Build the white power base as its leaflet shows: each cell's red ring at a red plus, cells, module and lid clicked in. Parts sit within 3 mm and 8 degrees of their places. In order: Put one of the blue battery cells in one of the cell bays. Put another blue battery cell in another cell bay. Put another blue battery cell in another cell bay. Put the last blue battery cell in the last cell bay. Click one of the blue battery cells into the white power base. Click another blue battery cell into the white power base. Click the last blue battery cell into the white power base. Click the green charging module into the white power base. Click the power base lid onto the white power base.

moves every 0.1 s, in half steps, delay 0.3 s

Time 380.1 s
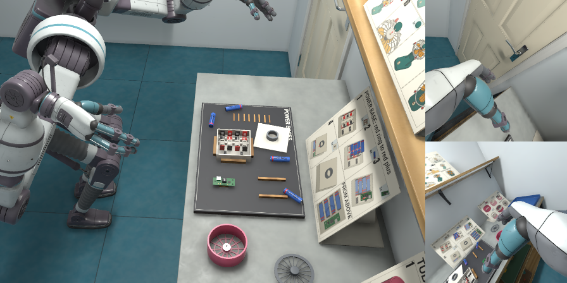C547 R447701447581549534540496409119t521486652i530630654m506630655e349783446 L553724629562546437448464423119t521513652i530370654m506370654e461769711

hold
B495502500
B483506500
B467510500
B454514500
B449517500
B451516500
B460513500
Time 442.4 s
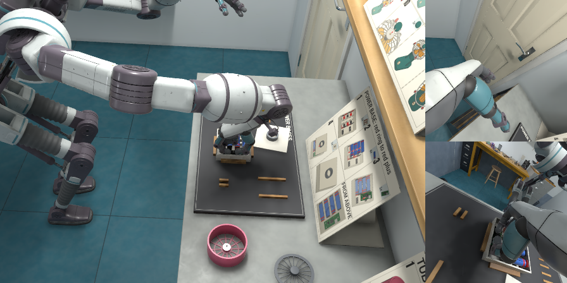C547 R522780498499600497401500514004t524541632i527575636m509555579e451691471 L524724635562546437448464423119t521514652i530370654m506370654e431768717

R498456499504500501500m500499509
R500458500504500501500m500501507
R501468498i500500499
R501482498
hold
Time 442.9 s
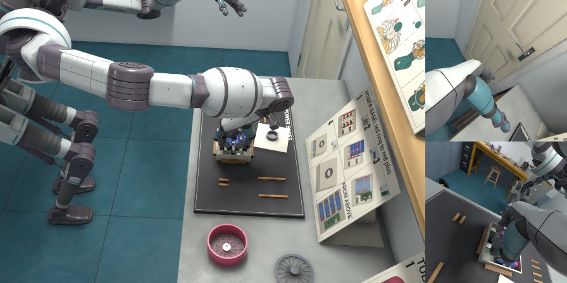C547 R522771498499600499401500513005t524540633i526577636m509553589e449688470 L524724635562546437448464423119t521514652i530370654m506370654e431768717

Rm500500501
hold
R500500500501500498500i500500501
Rt501496505i499505507
Rt500482516i496521517
Rt500468520i495540518
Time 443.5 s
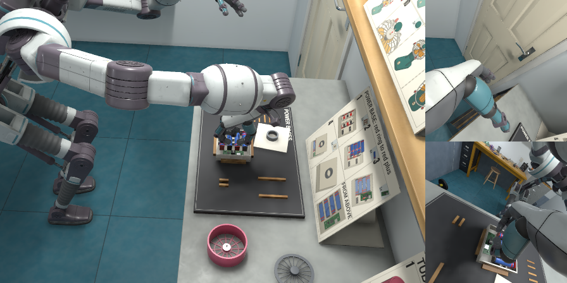C547 R523768498499600499401500514005t524540633i526577635m509554593e448686470 L524724635562546437448464423119t521514652i530370654m506370654e431768717

Rt498455512i497540509
Rt500470504i500529499
Rt498481498
Rt498492499
Rt498494499
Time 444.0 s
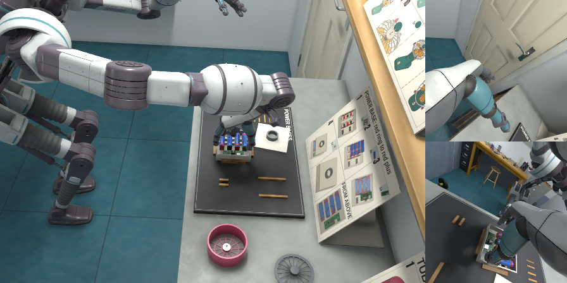C547 R523768498500600500401500514058t524507654i521616655m509554593e448686469 L524724635562546437448464423119t521514652i530370654m506370654e431768717

hold
hold
hold
hold
hold
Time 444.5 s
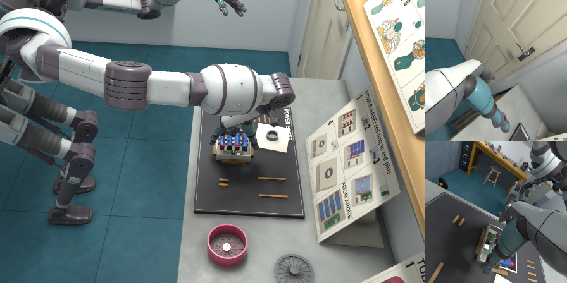C547 R523768498500600500401500514085t521486652i522629653m509554593e448686469 L524724635562546437448464423119t521514652i530370654m506370654e431768717

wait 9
R508484506503508499500t500504501i499491502
R518468512507516500500t500508502i499487502
R528466519515530496500t500510501i499486501
R533478523522544493500t500511500i500488500
R539490524527556489500t500509500i500490500
R542498524529562486500i500490500
R540502527530564482500t500503498i500489500
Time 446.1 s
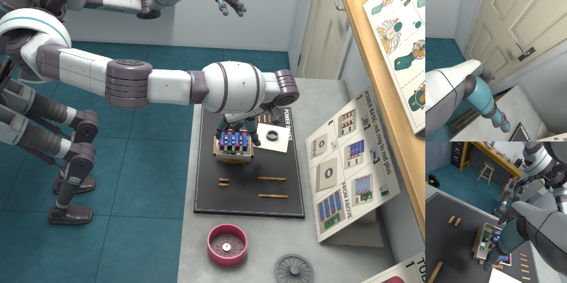C547 R526763501501600505403500525072t521493653i521616655m509554593e448686470 L524724635562546437448464423119t521514652i530370654m506370654e431768717

R538504529527564478500t500506499i500495500
R537502530525564474500t500509500i500495500
R538502533524564473500t500510500i500496500
R537502535519564469500t500511500
R538504536515564467500t500502500
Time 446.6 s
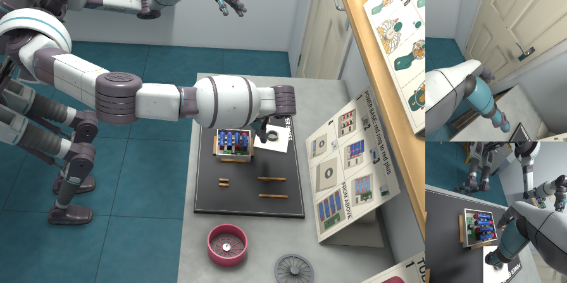C547 R536762507518596520426500567054t521503653i521601654m509554593e441691460 L524724635562546437448464423119t521514652i530370654m506370654e431768717

R538514536511556469500t501504500i501493500m500500498
R537528535511546474500t500501500i500499500m499500500
R530538528507526483500t500501500m500500501e498508496
R519542518504510491500t500503500i500503500
R509526508501502496500
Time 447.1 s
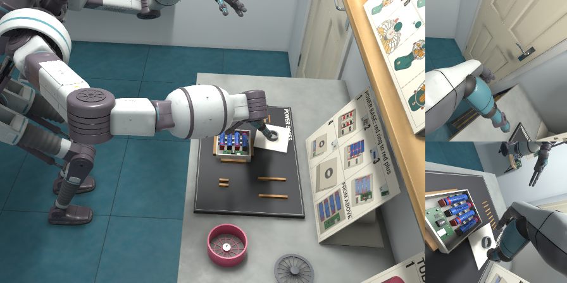C547 R549763516553584512478501598039t521515653i521595654m509554592e427694447 L524724635562546437448464423119t521514652i530370654m506370654e431768717

R502514501
hold
hold
R506518502
R513534502
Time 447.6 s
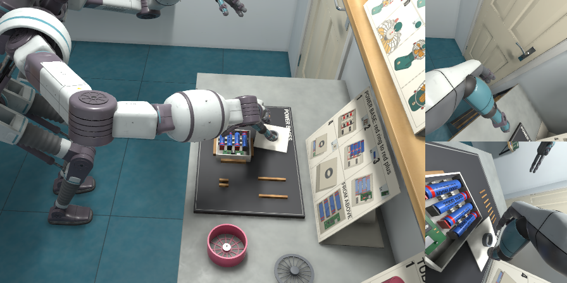C547 R554771520560580507490499600036t521519653i522596654m509554593e428695448 L524724635562546437448464423119t521514652i530370654m506370654e430768717

R516538501
R513528502501500498500
R506516499
hold
hold
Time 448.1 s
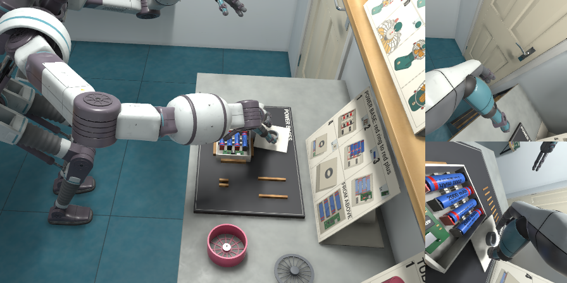C547 R556776520560579507490499599036t521519653i522596654m509554593e430698449 L524724635562546437448464423119t521514652i530370654m506370654e430768717

hold
Rt500501500i500499500
Rt500505500i500495500
Rt500508500i501492500
Rt500511500i501490500
Rt500510500i501490500
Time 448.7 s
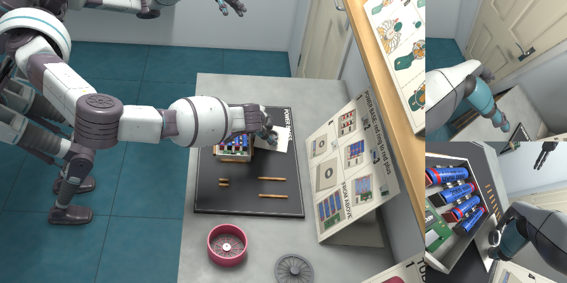C547 R557778520561579507490499599035t521520653i522595654m509554593e431699449 L524724635562546437448464423119t521514652i530370654m506370654e430768717

Rt500508500i500496500
Rt500500499m500500499
Rt500505498i501493498m500500497
Rt501510498i502487497m500499496
Rt501512498m500499496
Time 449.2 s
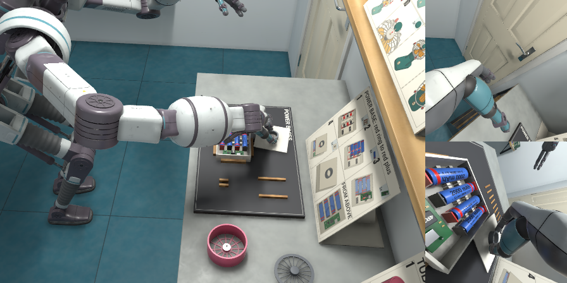C547 R557778520561579507490499600021t521529654i522587655m509554593e431699449 L524724635562546437448464423119t521514652i530370654m506370654e430768717

R499496502t501514498i502487498m500500496
R496484499i502487497m500500496
R492466497m500500496
R486442493500498500500m500500496
R475428490500496500500
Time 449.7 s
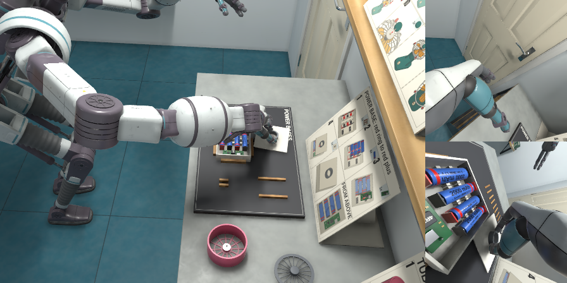C547 R556777521561579507490499599020t521529653i523585655m509554587e431699449 L524724635562546437448464423119t521514652i530370654m506370654e430768717

R448434481499492502500m500500496
R419452469499486502500
R402476462500482500500
R397494459502480501500t502514497m500501498
R407510463501482503500
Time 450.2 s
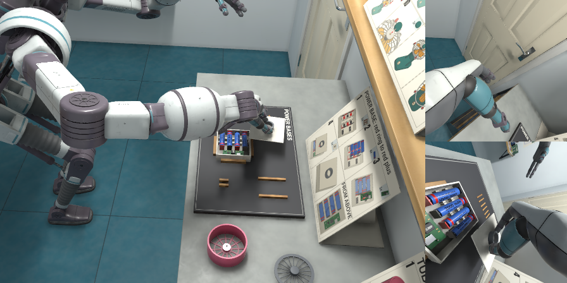C547 R548763518560579509486499599020t521529653i523584654m509554581e423695445 L524724635562546437448464423119t521514652i530370654m506370654e430768717

R422518468501486503500
R444528479499492502500
R465530488499496502500
R485522494
hold
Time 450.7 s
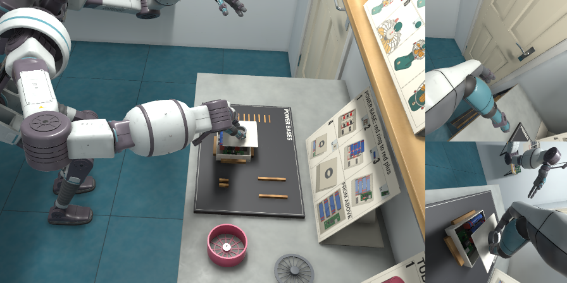C547 R525763509559579518472499596020t522529653i523584654m509555579e403701433 L524724635562546437448464423119t521514652i530370654m506370654e430768717

R500502500
hold
hold
R500504500500502500500
R501510503500504500500
R499512502500504500500
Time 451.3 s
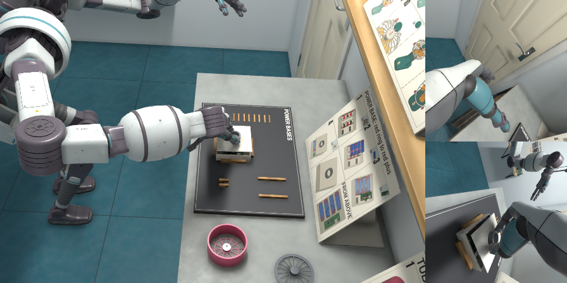C547 R522766508558579518471500596020t522529653i523584654m509555579e399704431 L524724635562546437448464423119t521514652i530370654m506370654e430768717

R499512502500504500500
R500512500
R500512500
R500510500
R500510500
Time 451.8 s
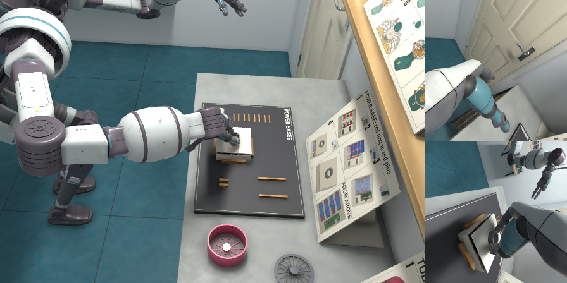C547 R522768508559579516474500597020t522529653i523584654m509555579e399704431 L524724635562546437448464423119t521514652i530370654m506370654e430768717

R500512500
R500516500
R500520500
R500524500
R501528498
